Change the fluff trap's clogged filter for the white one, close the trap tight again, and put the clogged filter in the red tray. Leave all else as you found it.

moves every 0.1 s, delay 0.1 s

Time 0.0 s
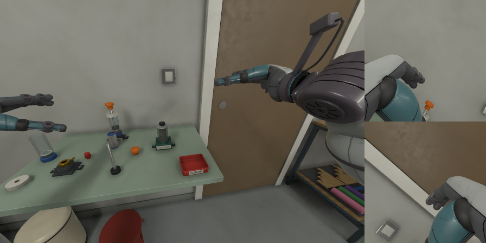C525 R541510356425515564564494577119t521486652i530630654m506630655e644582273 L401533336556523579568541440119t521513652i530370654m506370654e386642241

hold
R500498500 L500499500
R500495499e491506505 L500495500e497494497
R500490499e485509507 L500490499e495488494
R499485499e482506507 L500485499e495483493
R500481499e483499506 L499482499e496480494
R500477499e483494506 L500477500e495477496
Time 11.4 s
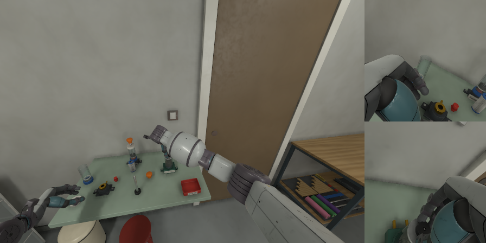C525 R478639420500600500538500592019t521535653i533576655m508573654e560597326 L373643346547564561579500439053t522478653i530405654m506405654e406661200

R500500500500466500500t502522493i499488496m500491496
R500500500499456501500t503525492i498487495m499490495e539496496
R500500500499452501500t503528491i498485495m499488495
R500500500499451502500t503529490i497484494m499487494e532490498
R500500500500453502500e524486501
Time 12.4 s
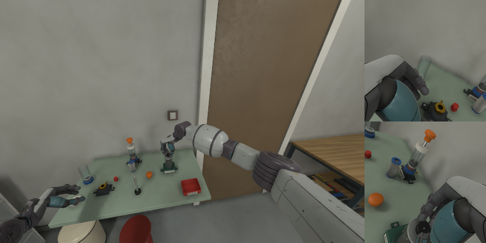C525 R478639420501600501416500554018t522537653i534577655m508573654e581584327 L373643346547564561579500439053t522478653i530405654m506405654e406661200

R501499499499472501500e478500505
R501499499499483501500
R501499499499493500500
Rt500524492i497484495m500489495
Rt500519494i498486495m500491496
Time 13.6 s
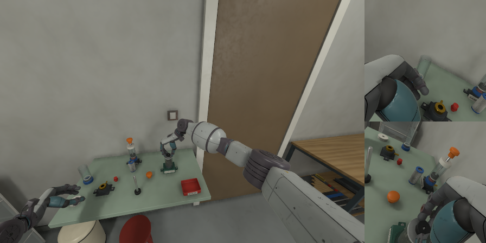C525 R478639420500600500403500524022t523535653i534580655m508575655e573583329 L373643346547564561579500439053t522478653i530405654m506405654e406661200

Rt500494500i499506499m500508499
Rt499492501i499509500m501514500
Rt499495501i500506500
Rt499499500i500502500m501504500
Rm500499500
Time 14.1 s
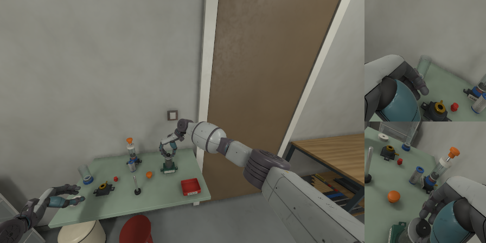C524 R478639420500600500403500524040t522528653i534588654m509589654e573583329 L373643346547564561579500439053t522478653i530405654m506405654e406661200

Rt500501500
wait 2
R493501502
R486502505
R485502511
R489501517t500501500
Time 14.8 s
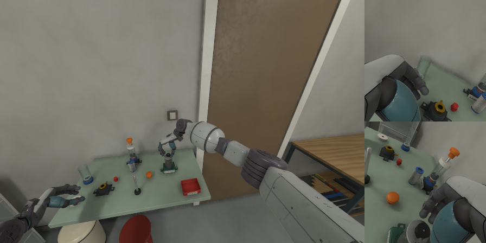C524 R475639421500600500403500524040t522527653i534588654m509588654e570583330 L373642346547564561579500439053t522478653i530405654m506405654e406661200

R484501516
R478501510t499508499
R475501498t500510499
R478500487t503511499
R489500478t506509499e518504498
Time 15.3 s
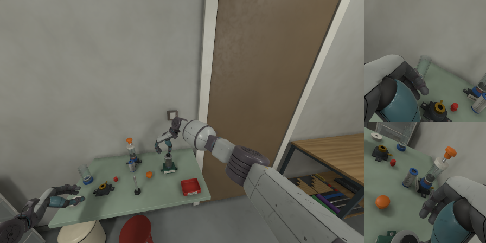C525 R469639426500600500403500524045t517523653i534588654m509588654e557581331 L373643346547564561579500439053t522478653i530405654m506405654e406661200

R503500476t507504500e531504497
R517500482t505501500
R523501490t502497501
R522501503t499494501
R519501515t496491502
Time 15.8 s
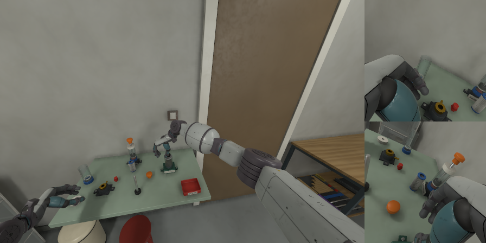C524 R469639417500600501403500524030t526537652i534588654m509588654e569583330 L373642346547564561579500439053t522478653i530405654m506405654e406661201

R510501522t493490501
R502501526t487490501
R491502523t482497500
R480502515t485507499
R475501499t492510499
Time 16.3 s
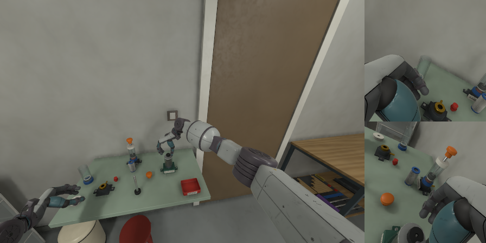C524 R472639425500600500403500524049t522518654i534588654m509588654e562582332 L373642346547564561579501439053t522478653i530405654m506405654e406661201

R478501487t497511499
R491500479t501509499e518504498
R503500476t506507499e530504497
R516500482t508502500
R523501490t508496501
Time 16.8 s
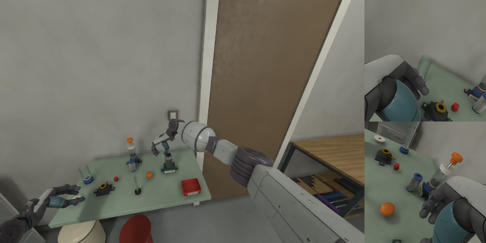C525 R465639420501600500403501523032t513535651i534588654m509588654e563582331 L374643346547564561579500439053t522478653i530405654m506405654e407661200

R524502503t506491503
R522503514t502486503
R514503523t496483504
R506503526t489480503
R496504524t486478504
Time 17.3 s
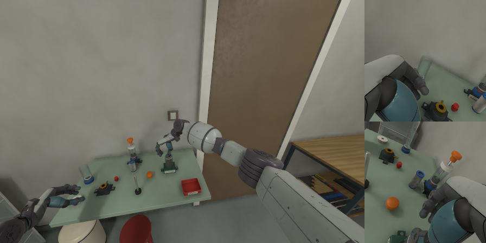C524 R472639421500600500403500524027t537540651i534588654m509588654e568583331 L374643347547563561579500439053t522478653i530405654m506405654e407661201

R490505519t479479503
R488505508t474481502
R490505498t470486501
R499504488t470490500e516502499
R509503483t472492498
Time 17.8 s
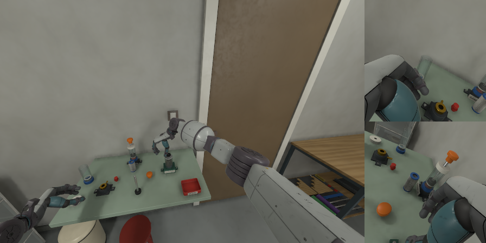C524 R464639423500600499403500526043t533525654i534588654m509588654e558582332 L374643346547564561579500439053t522478653i530405654m506405654e407661201

R521502485t477493497
R528502492t483490498
R530502506t489485500
R528502518t490478501
R521502526t489471502
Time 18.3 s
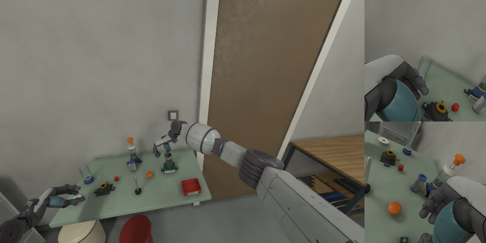C524 R469639417500600500403500524025t517543650i534588654m509588654e570583331 L374643346547563561579500439053t522478653i530405654m506405654e407661201

R514503529t484465502
R505505526t481460502
R496507516t482457502
R488505500t493466500
R482498487t509507501e501499501
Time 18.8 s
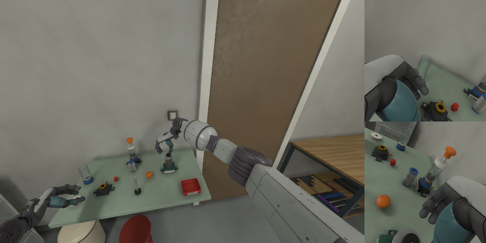C525 R469640426500600499403500524055t507513652i534588654m509588654e559581331 L373643346547564561579500439053t522478653i530405654m506405654e407661200

R490497479t514521502
R501499477t514523501
R510500479t521523501
R515499483t525522501
R514499492t529520501
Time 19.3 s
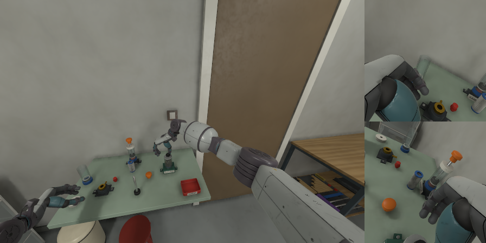C525 R468640419500600501402500522048t498519650i534588654m509588654e565582329 L373643346547564561579500439053t522478653i530405654m506405654e406661199

R510498503t531520500
R501500515t526521498
R494501521t516519497
R483501518
R475501511t501521496
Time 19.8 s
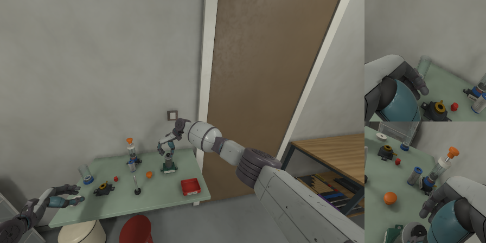C524 R474639424500600500403500523044t539523654i534588654m509588654e565582331 L373642346547564561579501439053t522478653i530405654m506405654e406661201

R470501500t496525496e480496502
R470501491t493533495
R478501483t492541494
R490501480t488545493
R511502485t485511498
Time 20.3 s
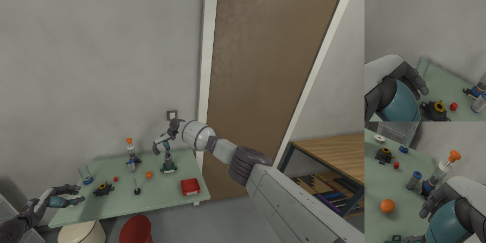C524 R465639422500600500403500523033t538534652i534588654m509588654e560581332 L373642346547564561579501439053t522478653i530405654m506405654e406661201

R523501491t488487504
R525499503t491480505
R518500513
R510502523t492483502
R501502527t486484502
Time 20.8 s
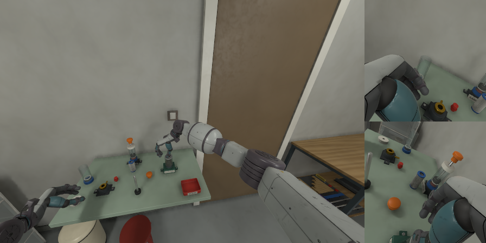C524 R472639419500600500403500524029t532539652i534588654m509588654e569583331 L373642346547564561579501439053t522478653i530405654m506405654e406661201

R492503525t484486502e469490506
R486503519t479497500
R477502504t482512498
R476501489t488514498
R487500478t495515498
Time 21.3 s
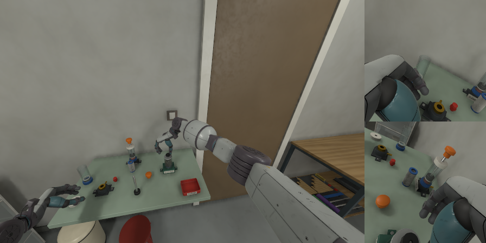C525 R468639425500600499403500524053t516515653i534588654m509588654e557580331 L373642346547564561579500439053t522478653i530405654m506405654e406661200

R500500474t503513499
R515501480t508507501
R524502489t508499502
R530501502t508492503e524499497
R532500510t507483505
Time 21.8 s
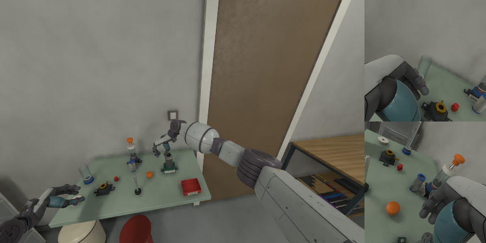C524 R468639417500600501403500523022t515546649i534588654m509588654e569583330 L373643346547564561579500439053t522478653i530405654m506405654e406661200

R527500512t503473507
Rt494467507
Rt487471504
Rt493491500
Rt498505499
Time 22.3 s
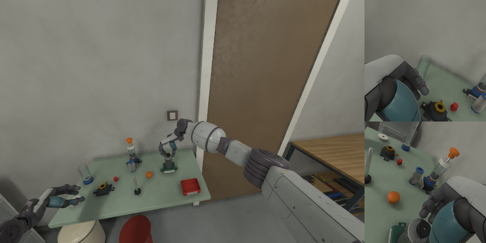C524 R477639420500600500403500524047t523521655i534588654m509588654e572582330 L373642346547564561579500439053t522478653i530405654m506405654e406661200

Rt500509499
R499498498t501507499
R499499499
R498499500t500502500
R497500500
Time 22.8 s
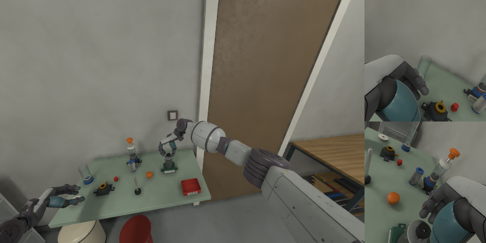C524 R477638420500600500403500524040t522527653i534588654m509588654e573582330 L373642346547564561579500439053t522478653i530405654m506405654e406661201

hold
hold
hold
R498499500
R496498500
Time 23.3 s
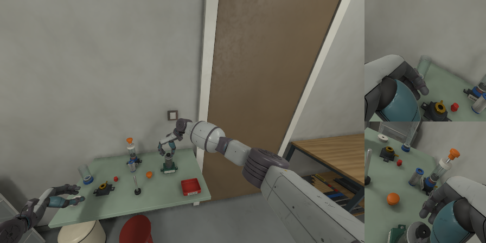C524 R476638420500600500403500524039t522528653i534588654m509588654e572582330 L373642346547564561579500439053t522478653i530405654m506405654e406661200

R496494500
R498489499
R499485499
R501485500
R503491501
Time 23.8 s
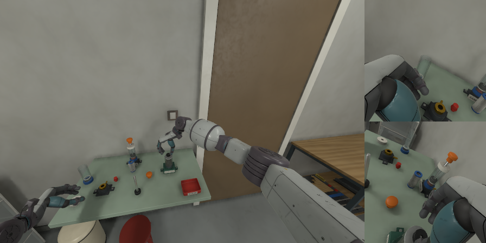C525 R475634419500600500403500524040t522528654i534588654m509588654e572580330 L373642346547564561579500439053t522478653i530405654m506405654e406661200

R504497501
R503504500
R502506500
hold
hold
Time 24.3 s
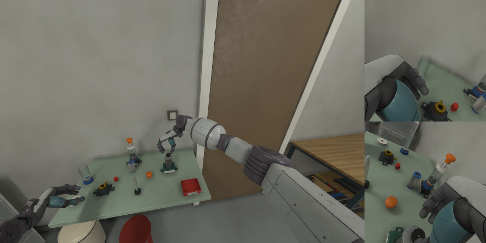C525 R476633419500600500403500524040t522528654i534588654m509588654e573580330 L373643346547564561579500439053t522478653i530405654m506405654e406661200

hold
hold
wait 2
R501501500
R502502501
R503502501
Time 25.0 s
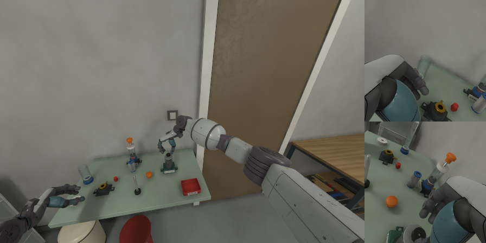C525 R476633420500600500403500524040t522528654i534588654m509588654e573580330 L373643346547564561579500439053t522478653i530405654m506405654e406661200

R502501501
hold
hold
hold
R500506500
R501511499
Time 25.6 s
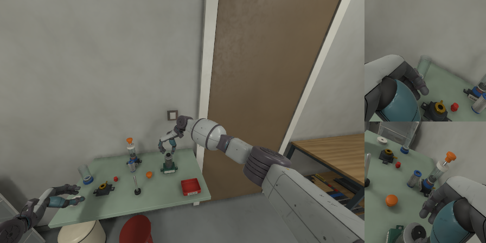C525 R477634420500600500403500524040t522528654i534588654m509588654e573580330 L373643346547564561579500439053t522478653i530405654m506405654e406661200

R501513499
R500508500
R499504501
R499502500
hold
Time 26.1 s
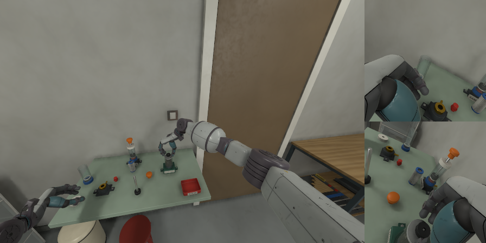C525 R477638420500600500403500524040t522528654i534588654m509588654e573583330 L373642346547564561579500439053t522478653i530405654m506405654e406661200

hold
R495502501
R490504504e487496503
R488504511
R490501518
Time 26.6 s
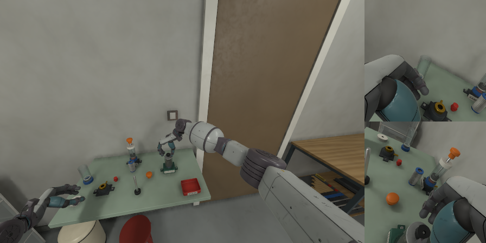C524 R475639421500600500403500524042t522525654i534588654m509588654e570583330 L373642346547564561579500439053t522478653i530405654m506405654e406661200

R484501517t499505499
R477500510t499508499
R474499498t501511498
R477499486t507512499
R489499477t511508500
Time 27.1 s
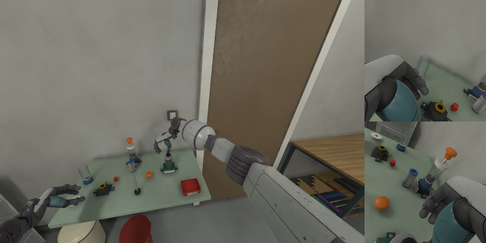C525 R467640425500600500403500523038t514530652i534588654m509588654e557580331 L374643346547564561579500439053t522478653i530405654m506405654e407661200

R504499475t507502500
R517499482t502498500e535503496
R523500492t499496501
R523501505t497494501
R518501515t495493501
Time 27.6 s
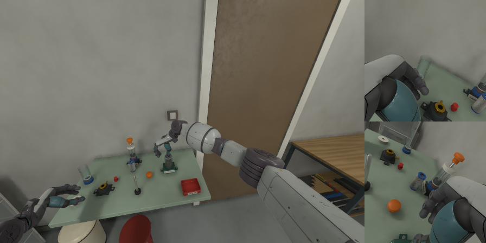C524 R470639417500600501403500524034t526534652i534588654m509588654e569582330 L373642346547564561579500439053t522478653i530405654m506405654e406661201

R510501523t492492501
R502501526t486493501
R489501523t485501500
R478501513t490507499
R474500498t496507499
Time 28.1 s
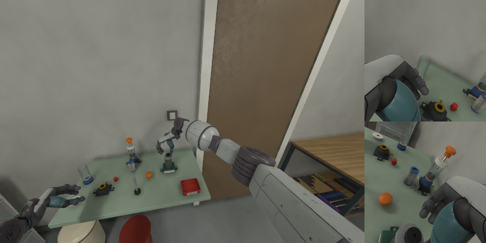C525 R471639426500600499403500524046t517522654i534588654m509588654e562581331 L373643346547564561579500439053t522478653i530405654m506405654e406661200

R479500487t499507499
R491500480t503505499e516503499
R504500477t507503500
R517501482t508500500
R524501490t507495501
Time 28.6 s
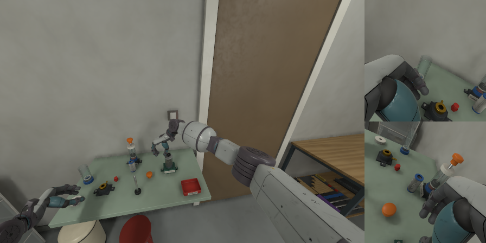C525 R465639418500600500403500523032t516536651i534588654m509588654e563581331 L373643346547564561579500439053t522478653i530405654m506405654e407661200

R525501504t504491502
R522501515t500488503
R512502523t495488502
R502502527t489489501
R488502523t488497500
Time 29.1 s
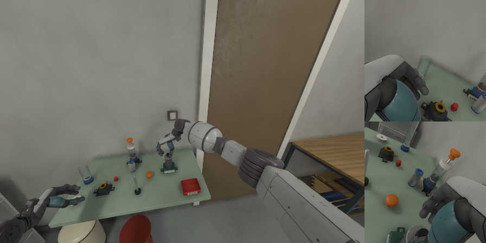C524 R474639422500600500403500524046t530522654i534588654m509588654e568582331 L373642346547564561579501439053t522478653i530405654m506405654e406661201

R478501512t490504499
R474500498t494508499e482495502
R478500487t498510499
R490499479t504511500
R503500476t509507501
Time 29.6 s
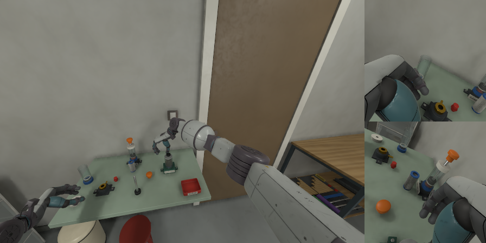C525 R465639423500600500403500523041t511527652i534588654m509588654e558580332 L374643346547564561579500439053t522478653i530405654m506405654e407661200

R517501481t510502501
R524502490t509496501
R525502503t505492502
R521502515t500489502
R511501523t496489501
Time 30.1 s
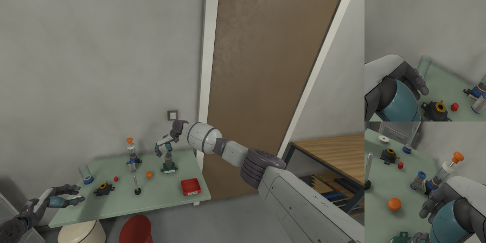C524 R472639418500600500403500524032t530535653i534588654m509588654e570583330 L373642346547563561579500439053t522478653i530405654m506405654e406661201

R501501526t490490501
R488501522
R477502511t492504499
R474500497t496507499e482495502
R478500487t499508499
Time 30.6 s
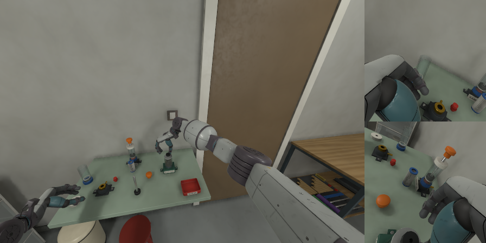C525 R468639426500600499403500524047t517521653i534588654m509588654e559581331 L373643346547564561579500439053t522478653i530405654m506405654e406661200

R491500480t504507500
R505501477t504503500
R518500483t504501500
R524500492
R524500505t499495501
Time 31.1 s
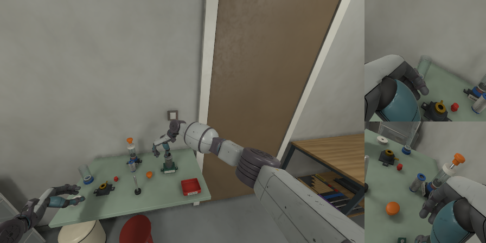C524 R468639417500600500403500524034t524533653i534588654m509588654e566582331 L373643346547564561579500439053t522478653i530405654m506405654e406661201

R518501515t497495501
R510501523t494496500
R498501524t493502499
R485501519t495505499
R477500510t498506499e470492505
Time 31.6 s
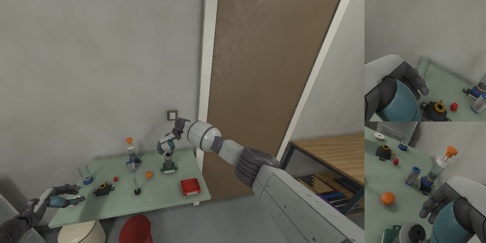C525 R473639425500600500403500524044t519524653i534588654m509588654e565582331 L373643346547564561579500439053t522478653i530405654m506405654e406661200

R475500497t501506500
R480500488t503505500
R492500480t505502500
R505500478t505499500
R517500482t504498501
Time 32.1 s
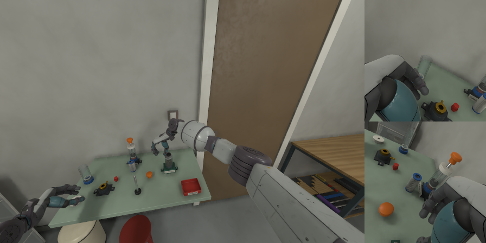C525 R465639420500600500403500524035t520533652i534588654m509588654e560581332 L374643346547564561579500439053t522478653i530405654m506405654e407661200

R524501491t502495501
R524500504t500494501
R519500516t497494501e501495501
R508500523t495497500
R498500524t493502500
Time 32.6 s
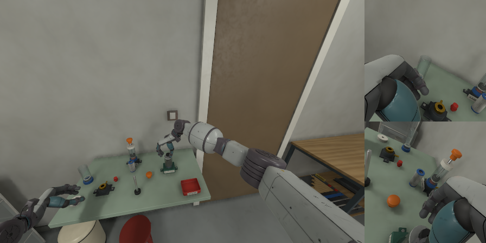C524 R474639420500600500403500524044t525524654i534588654m509588654e570582330 L373642346547564561579501439053t522478653i530405654m506405654e406661201

R485501517t496504499
R477500509t499507499
R475500498t501507499
R479500488t504507500
R492500480t505503500
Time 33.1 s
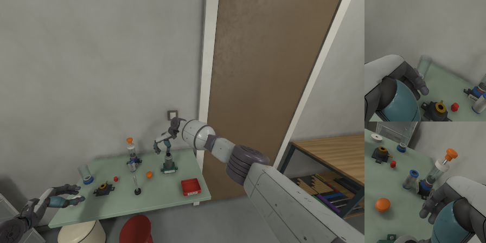C525 R466639425500600500403500523038t517530653i534588654m509588654e558580332 L374643346547564561579500439053t522478653i530405654m506405654e407661200

R504500477t505500500
R517500483e534502496
R524500491t502496501
R530498504t499495501
R530497511t497494501
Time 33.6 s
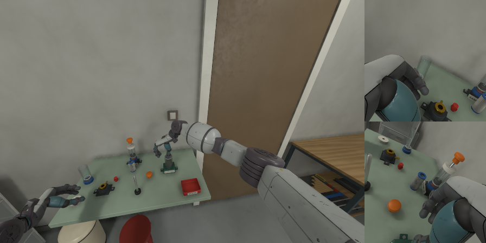C524 R470639417500600501403500524036t526532653i534588654m509588654e569582331 L373642346547563561579500439053t522478653i530405654m506405654e406661201

R520497511t496497500
Rt497499500
R500500501t498500500
Rt499501500
Rt500503500i500499500m500499500
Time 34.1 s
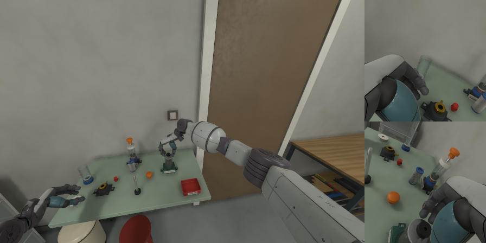C525 R477638420500600500403500524040t521527653i534588654m509588654e573582330 L373643346547564561579500439053t522478653i530405654m506405654e406661200

Rt500506500i500496500m500496500
hold
Rt500505500i500496500m500496500
R500500500t500504500i500496500m500496500
Rt500504500i500496500m500496500
